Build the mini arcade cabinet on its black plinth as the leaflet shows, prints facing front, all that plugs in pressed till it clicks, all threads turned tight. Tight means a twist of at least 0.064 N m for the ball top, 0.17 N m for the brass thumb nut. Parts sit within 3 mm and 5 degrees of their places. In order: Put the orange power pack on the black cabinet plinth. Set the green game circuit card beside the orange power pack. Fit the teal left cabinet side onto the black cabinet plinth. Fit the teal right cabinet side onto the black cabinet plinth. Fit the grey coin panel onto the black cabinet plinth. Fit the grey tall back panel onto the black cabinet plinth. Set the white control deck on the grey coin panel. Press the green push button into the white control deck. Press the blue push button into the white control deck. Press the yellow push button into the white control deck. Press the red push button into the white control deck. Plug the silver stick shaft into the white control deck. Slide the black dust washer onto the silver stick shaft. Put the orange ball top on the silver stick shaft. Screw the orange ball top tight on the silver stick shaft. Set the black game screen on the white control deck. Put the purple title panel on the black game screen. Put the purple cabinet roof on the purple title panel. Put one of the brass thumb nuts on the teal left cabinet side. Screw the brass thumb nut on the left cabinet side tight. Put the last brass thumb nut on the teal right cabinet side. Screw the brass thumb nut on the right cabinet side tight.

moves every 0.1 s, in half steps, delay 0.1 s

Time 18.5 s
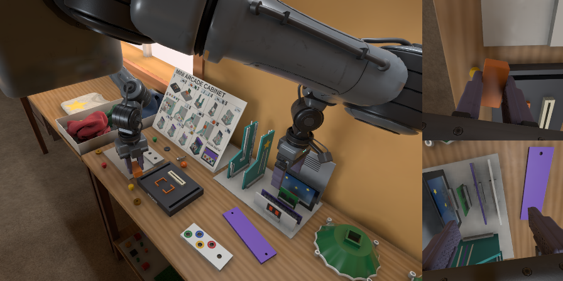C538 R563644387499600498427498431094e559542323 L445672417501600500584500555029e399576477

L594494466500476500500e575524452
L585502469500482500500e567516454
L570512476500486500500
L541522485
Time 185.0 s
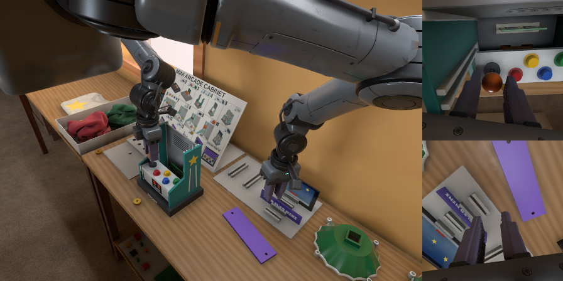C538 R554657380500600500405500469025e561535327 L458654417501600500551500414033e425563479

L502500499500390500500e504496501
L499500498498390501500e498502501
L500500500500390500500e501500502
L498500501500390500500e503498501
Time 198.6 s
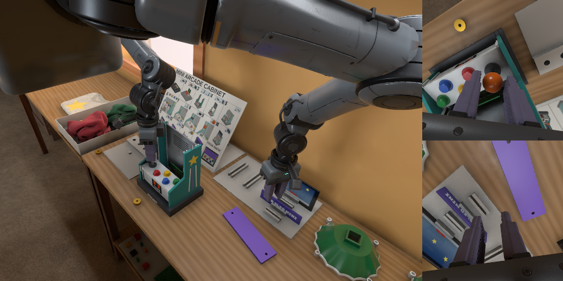C538 R554657380500600500405500469025e561535327 L458654417500600500489500599033e424564479

hold
L500500500500502500496
L500500500500508500500
L500500500500520500496
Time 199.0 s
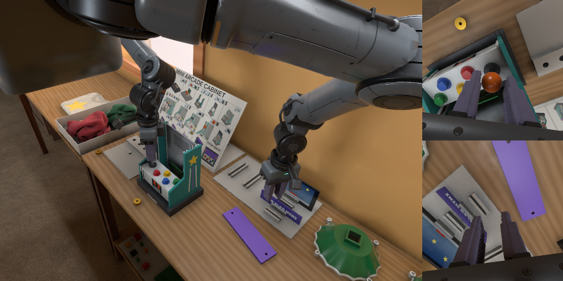C538 R554657380500600500405500469025e561535327 L458654417500600500487500599033e424564479

L500500500500556500500
L500500500500592500500e525476505
L500500500500606500500
L500500500500610500500
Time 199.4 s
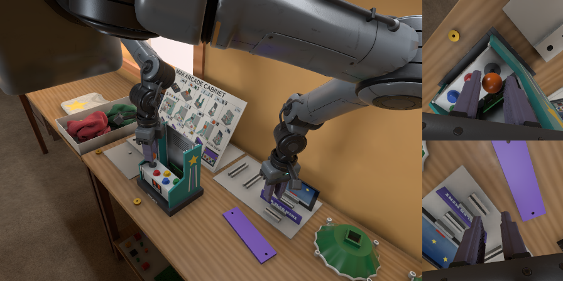C538 R554657380500600500405500469025e561535327 L458654417501600500529500596033e427561480

L500500500500610500500e530468501
L500500500500610500496
L502500499500610500500
L500500500502610499500
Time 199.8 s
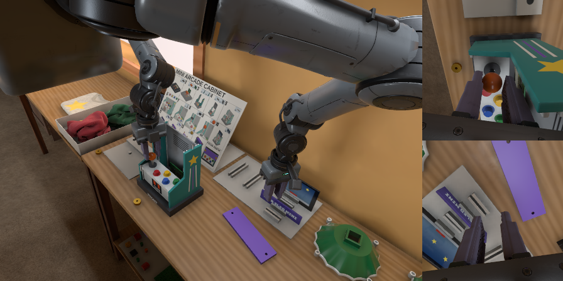C538 R554657380500600500405500469025e561535327 L459654417501600500591500542029e433554480

L500500500502610499500e534466496
L500500500500610500496
L500500500500610500500
L500500500500610500496e517482495
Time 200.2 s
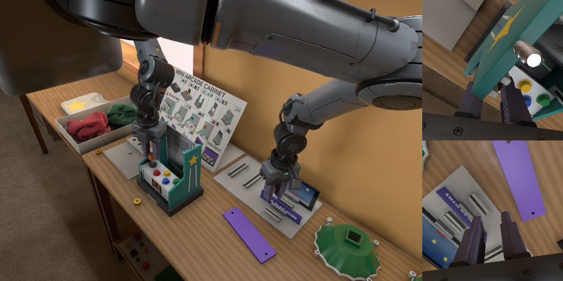C538 R554657380500600500405500469025e561535327 L459654417501600500591499459026e440547479

L500500500500610500505e511490495
L500500500502610499500e503498497
L500500500502610499500e501502497
L500500500500610500500e503498497
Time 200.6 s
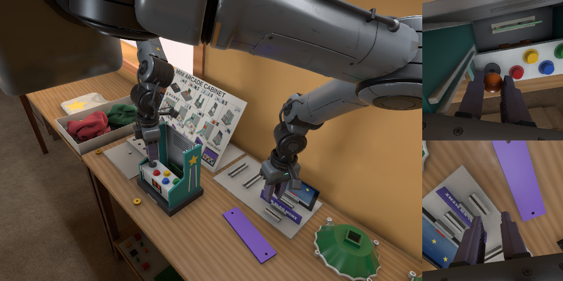C538 R554657380500600500405500469025e561535327 L459654417501600500529500404026e442545478

L500500500500610500500e501500497
L500500500502610499500e499502498
L500500500500610500500e499502498
L500500500500610500500e499502498
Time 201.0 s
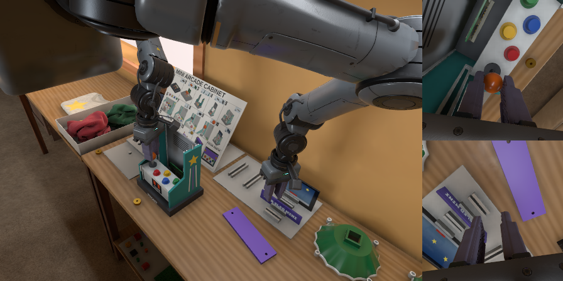C538 R554657380500600500405500469025e561535327 L459654417501600500457500410026e443544478

L500500500500612500500e504496499
L500500500502610499500e501502497
L500500500502610499500
L500500500500602500500e518480492
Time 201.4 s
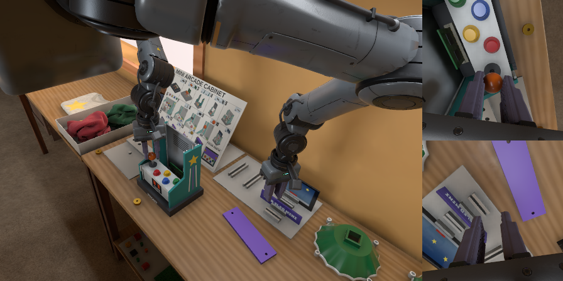C538 R554657380500600500405500469025e561535327 L459654417500600500401500484026e443544478

L500500500500562500500
L500500500500522500500
hold
hold
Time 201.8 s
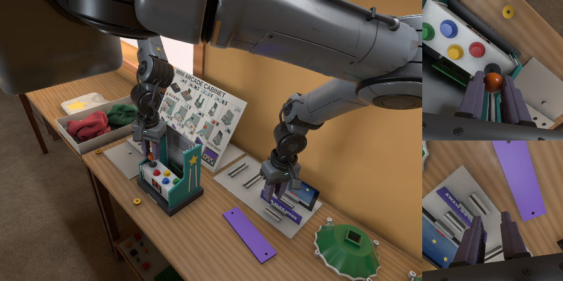C538 R554657380500600500405500469025e561535327 L458654417500600500405500532026e446541477

L500500500500492500510
L500500500500480500508
L500500500500444500500
L500500500499408498500
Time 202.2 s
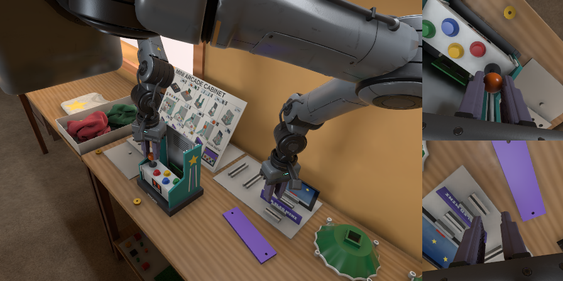C538 R554657380500600500405500469025e561535327 L459654417500600500404500529026e445542477

L500500500499392498500
L500500500500390500500
L502500499500390500500
L500500500500390500500
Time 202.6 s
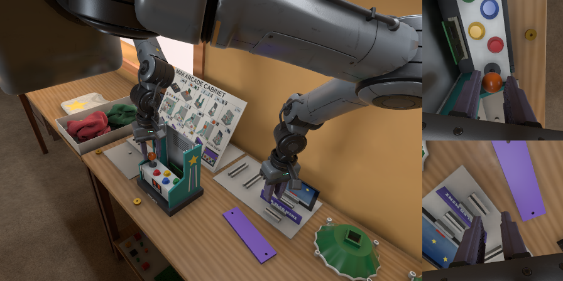C538 R554657380500600500405500469025e561535327 L459654417500600500413500451034e438549479

L498500501500390500500
L500500500500390500500
L502500499500390500500
L500500500500390500500e477524499
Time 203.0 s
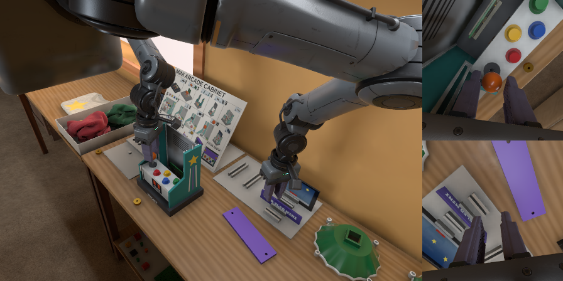C538 R554657380500600500405500469025e561535327 L459654417500600500469500405034e431557480

L500500500500390500500
L501500502500390500500
L500500500500390500500e492506502
L500500500499390498500e498500501
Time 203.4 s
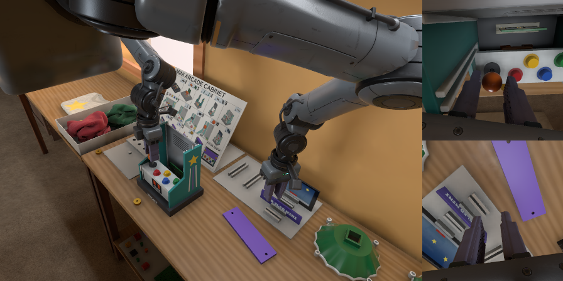C538 R554657380500600500405500469025e561535327 L459654417500600500560500420034e425562479

L503500501499390498500e503496501
L497500499500390500500
L500498500500390500500e504500499
L499500498498390501500e506494500
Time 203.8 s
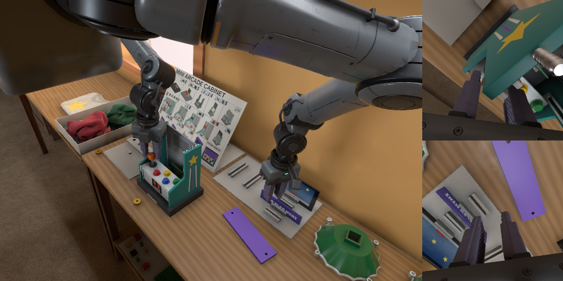C538 R554657380500600500405500469025e561535327 L459654417501600500600499493034e425563479

L501500502498390501500e504494501
L497500499498388501500e500500500
L500500500500388500500e502500499
L500500500500390500500e501502497
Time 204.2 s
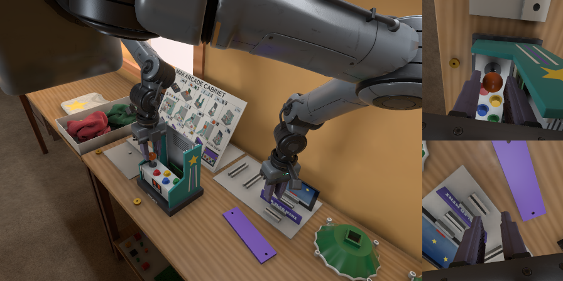C538 R554657380500600500405500469025e561535327 L458654417501600500571500570034e426562480

L500500500500390500500e502498499
L499500498500398500500
L502500499500438500500
L500500500498480501500
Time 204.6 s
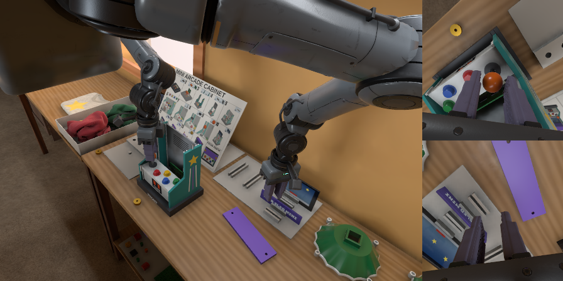C538 R554657380500600500405500469025e561535327 L459654417501600501496499600034e425563479

L501500502500496500500
hold
L499500498
L498500501500502500496
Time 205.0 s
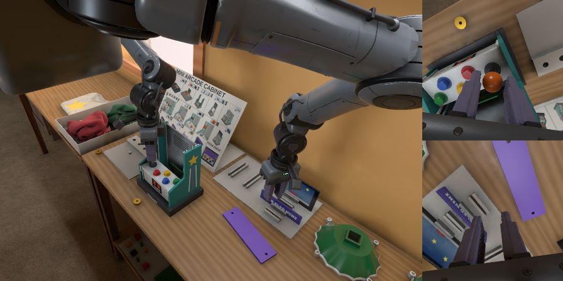C538 R554657380500600500405500469025e561535327 L459654417500600500486500599034e425563479

L500500500500508500500
L500500500500520500496
L500500500500556500500e516482505
L500500500500592500500
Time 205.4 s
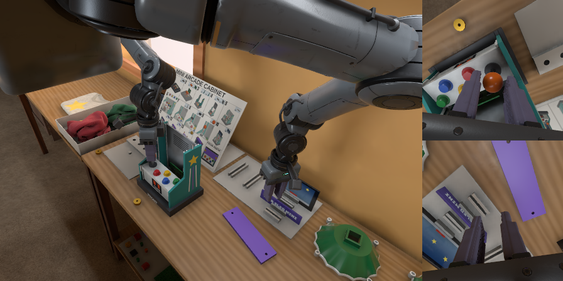C538 R554657380500600500405500469025e561535327 L459654417500600500491500600034e425563479

L502500499500606500496
L500500500500610500500e526470504
L500500500500610500496
L501498502500610500500
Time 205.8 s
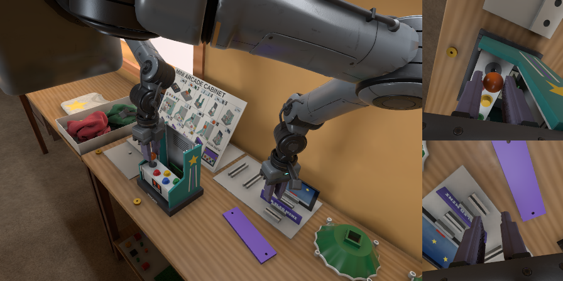C538 R554657380500600500405500469025e561535327 L458654417501600500557500582030e430557480

L500500500500610500496e529468499
L500500500500606500500
L500500500500580500496
L499500498502550499500
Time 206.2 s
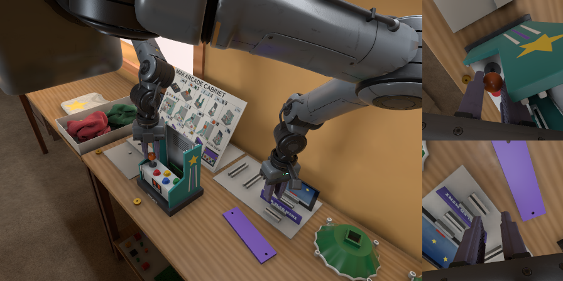C538 R554657380500600500405500469025e561535327 L459654417501600500599499512026e437550480

L499500498502538499505
L500500500500536500500
L501500502500536500500e514484498
L500500500500542500500
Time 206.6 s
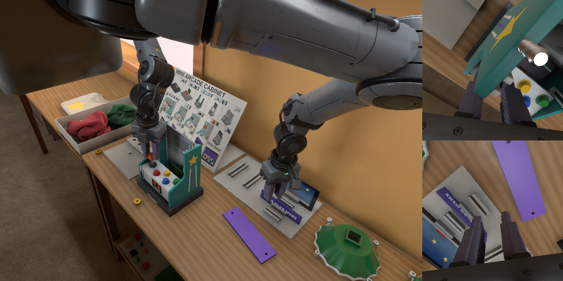C538 R554657380500600500405500469025e561535327 L459654417501600500596499471026e439548479

L500500500500568500500
L500500500500596500500e510490497
L500500500502608499500e497504499
L502500499502608499500e501500497
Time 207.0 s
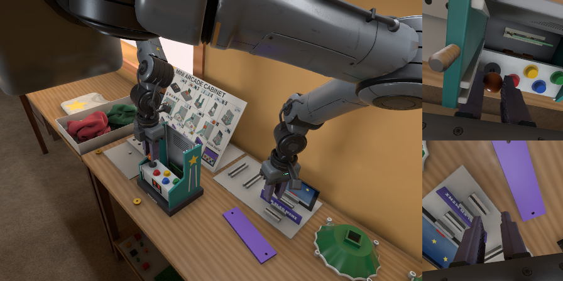C538 R554657380500600500405500469025e561535327 L458654417501600500566499425026e442544479

L500500500501610502500e502500499
L500500500501606502500
L500500500500578500500e500500500
L502500499500550500500e489510504
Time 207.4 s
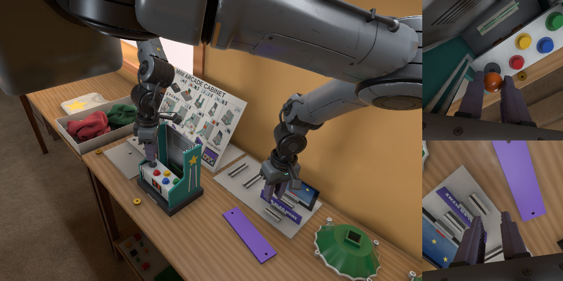C538 R554657380500600500405500469025e561535327 L458654417500600500489500401026e443544478

L500500500500538500500
L500500500500538500500
L500500500500538500500
L500500500500536500500e498502501
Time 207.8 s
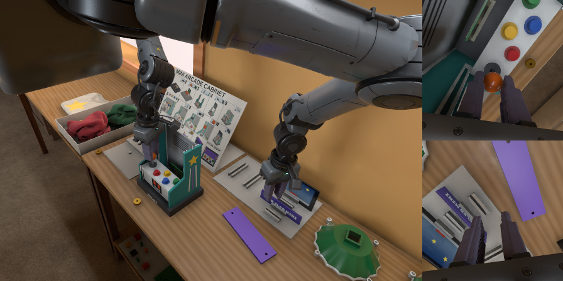C538 R554657380500600500405500469025e561535327 L459654417500600500459500409026e443544478

L499500498500536500500e490512503
L499500498500536500500
L500500500500536500500
L500500500500536500500e500500500
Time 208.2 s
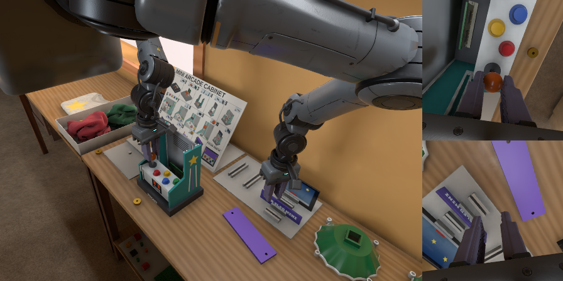C538 R554657380500600500405500469025e561535327 L458654417500600500432500427026e443545478

L500500500500536500500e489512504
L500500500500540500500
L500500500499566498500e502496499
L500500500500590500500e502498499
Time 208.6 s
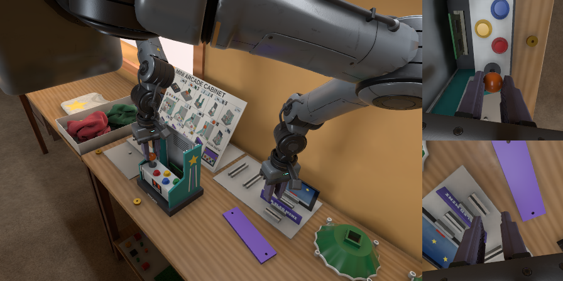C538 R554657380500600500405500469025e561535327 L458654417500600500416500446026e443545478

L500500500500576500500
L500500500500552500500e506494498
L500500500500540500500e494506502
L500500500500536500500e492508502
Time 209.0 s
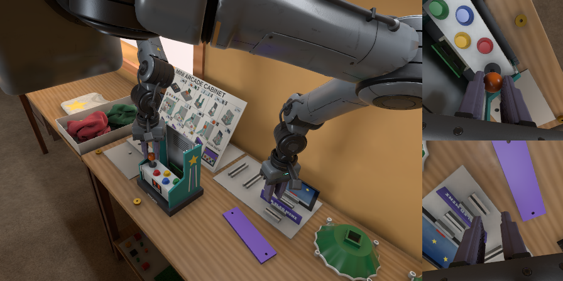C538 R554657380500600500405500469025e561535327 L458654417500600500400500499026e444544478

L500500500500536500500
L500500500500534500500
L500500500499520498500
hold
